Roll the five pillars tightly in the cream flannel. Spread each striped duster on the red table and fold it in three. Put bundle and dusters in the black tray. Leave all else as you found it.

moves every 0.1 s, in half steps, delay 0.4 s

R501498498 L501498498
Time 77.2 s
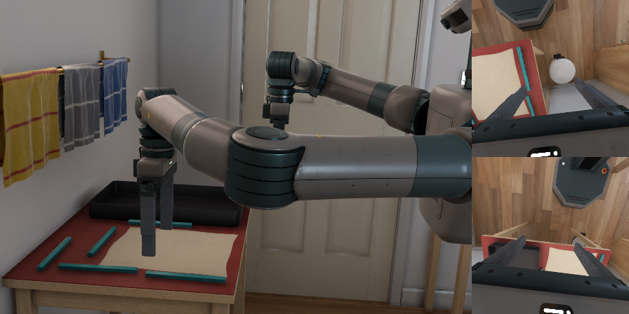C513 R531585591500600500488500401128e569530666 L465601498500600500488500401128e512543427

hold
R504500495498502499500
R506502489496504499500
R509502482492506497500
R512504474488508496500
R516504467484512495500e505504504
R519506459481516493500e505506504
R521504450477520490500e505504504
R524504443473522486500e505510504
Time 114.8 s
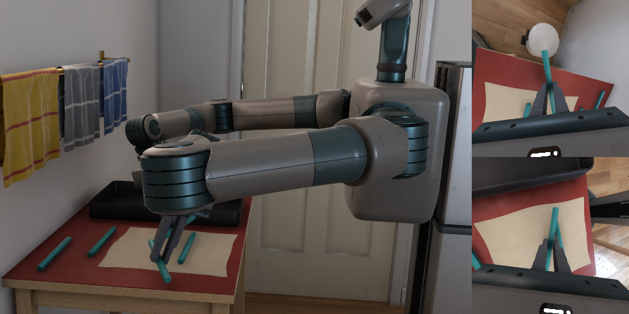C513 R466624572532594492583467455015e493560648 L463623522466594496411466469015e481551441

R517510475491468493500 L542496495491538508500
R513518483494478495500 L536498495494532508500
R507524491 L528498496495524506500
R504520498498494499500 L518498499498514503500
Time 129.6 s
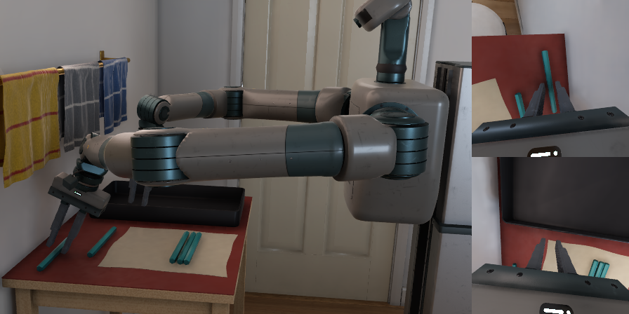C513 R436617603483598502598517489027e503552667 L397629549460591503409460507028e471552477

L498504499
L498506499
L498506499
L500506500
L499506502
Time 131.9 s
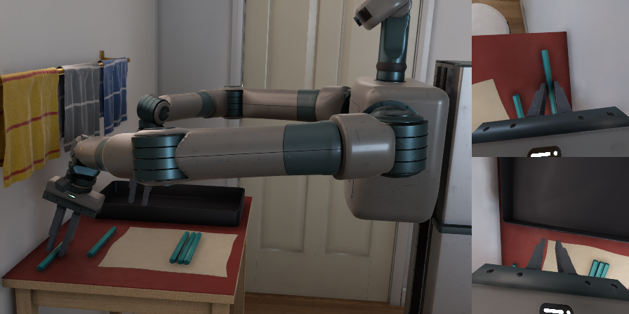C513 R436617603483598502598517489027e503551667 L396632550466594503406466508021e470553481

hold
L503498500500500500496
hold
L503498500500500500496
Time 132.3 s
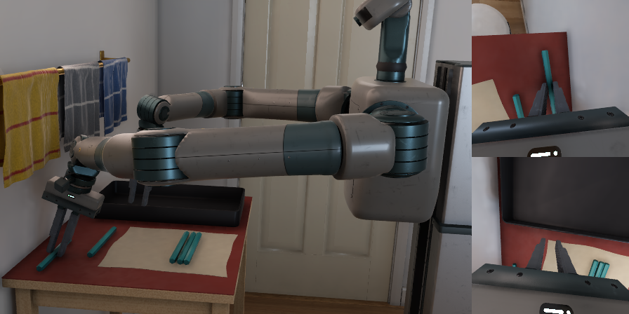C513 R436617603483598502598517489027e503551667 L396632549466594503406466508014e470553481

hold
L503498500500500500505
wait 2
L504494498
L507490498
L510482497
L514478498
L515476497
L515476497
L514478498
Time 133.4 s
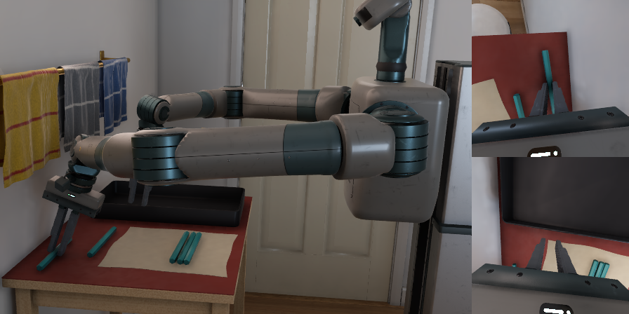C513 R436617603483598502598517489027e503551667 L396631549466594503406466508013e470553481

L511482499
hold
hold
hold
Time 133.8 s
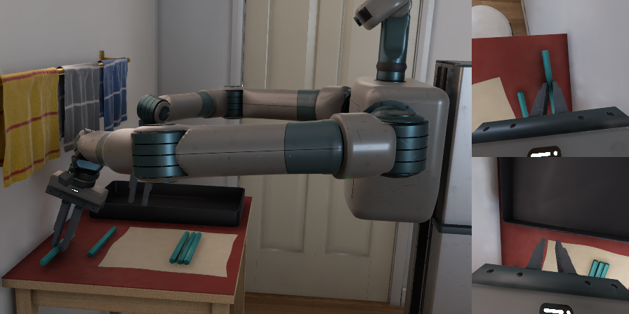C513 R436617603483598502598517489027e503551667 L399628549466594503406466508013e470551479

hold
L516494499
L533490500
L553484500
L567480501e504482472
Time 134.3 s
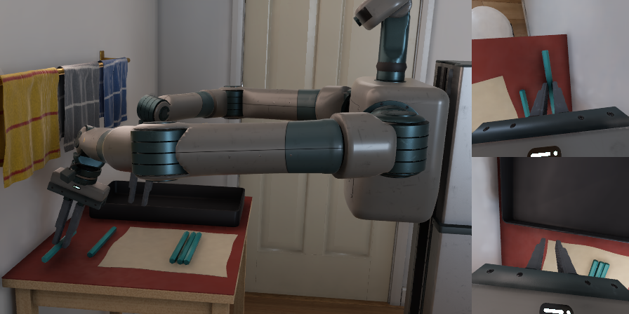C513 R436617603483598502598517489027e503551667 L399626549466594503406466508013e470550478

L578480504500500500500
L582480505
L584484509499500494500
L584488512500500490500
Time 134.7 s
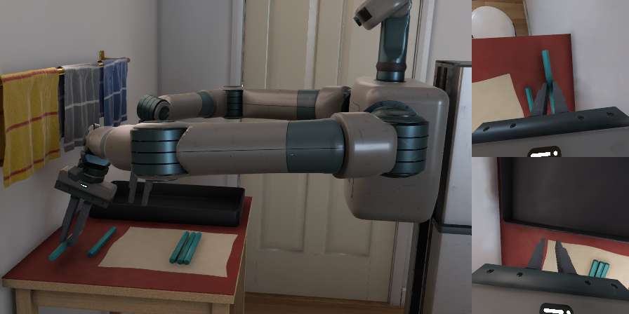C513 R436617603483598502598517489027e503551667 L405625549466594503406466507013e471549475

L586492516498502486500
L585494518498502483500
Re496502495 L587496519498502483500e497494513
L587496522498502483500
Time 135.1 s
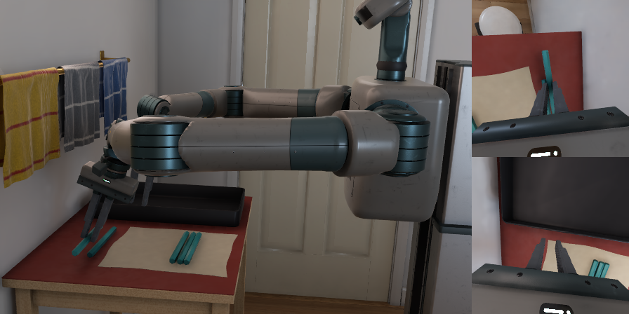C513 R436617603483598502598517489027e503551667 L420622551467595503406467508013e471545470

L587498522498502483500
L587496522499502482500
L587496522499502482500
L587496522499502482500
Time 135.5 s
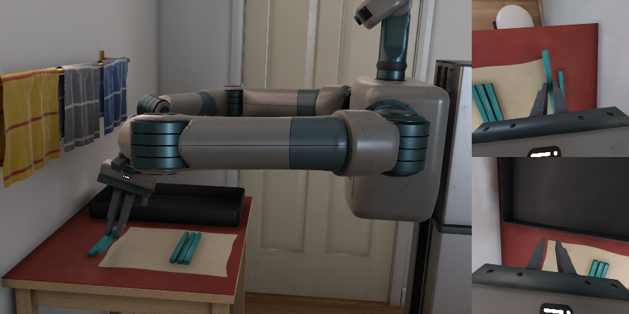C513 R436617603483598502598517489027e503551667 L432621553475597502404475509013e471545470

L587496519498502483500
Re496502495 L587498519498502483500e497502520
L585500520498502483500
L584502519498502483500
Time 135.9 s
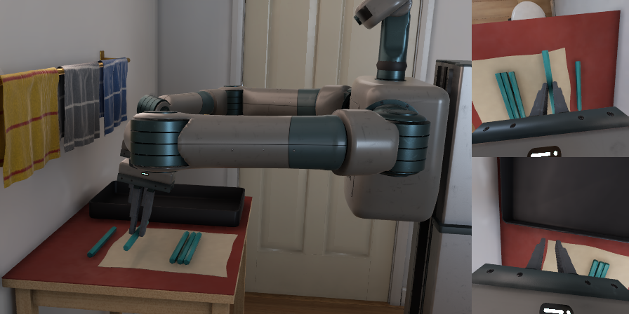C513 R436617603483598502598517489027e502551667 L446621557484599502402484510013e471544472

L579510518499500484500
L572520515499500489500
L556526513501500493500
L539526508
